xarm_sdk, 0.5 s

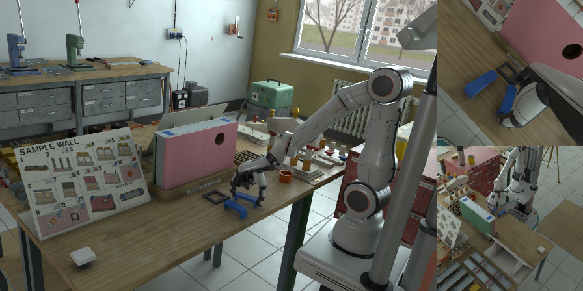R 498 1 30, 0 0 -100, 99 17 0, 59, tips 22 11 177, 21 121 178, 9 62 105, -14 57 93, -30 55 84. Base. Camera -182 1142 759, 55 -75 -36, -78 -62 9
arm.set_servo_cartesian([497.5, 0.8, 30.0, 180.0, 0.0, 99.6])
arm.set_gripper_position(366)
arm.move_thumb(21.5, 11.2, 176.7)
arm.move_index(21.4, 120.8, 178.2)
arm.move_middle(8.9, 61.7, 104.8)
arm.move_ring(-14.0, 57.4, 93.2)
arm.move_little(-30.0, 55.3, 84.4)
base.move(0.0, 0.0, 0.0)

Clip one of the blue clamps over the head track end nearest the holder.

arm.set_servo_cartesian([500.4, -1.9, 61.2, 180.0, 0.0, 99.6])
arm.set_gripper_position(257)
arm.move_thumb(24.4, 60.7, 167.6)
arm.move_index(25.6, 72.8, 168.1)
arm.move_middle(8.9, 61.3, 95.7)
arm.move_ring(-13.9, 57.8, 85.1)
arm.move_little(-29.1, 56.9, 77.9)
base.move(0.0, -0.1, 0.0)
